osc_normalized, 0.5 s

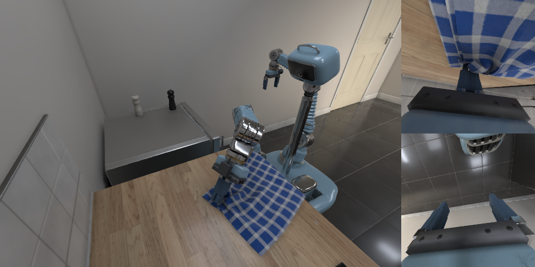R 425 -202 931, 0 0 -100, 0 100 0, 94. L -264 628 932, -22 58 -78, -94 -34 0, 3. Camera -575 806 1405, 77 -33 -55, -41 -91 -4

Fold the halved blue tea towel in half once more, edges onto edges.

[0.000, -0.002, -0.001, 0.000, 0.000, 0.000, -1.00, -0.016, -0.311, 0.002, -0.020, -0.012, 0.018, 1.00]
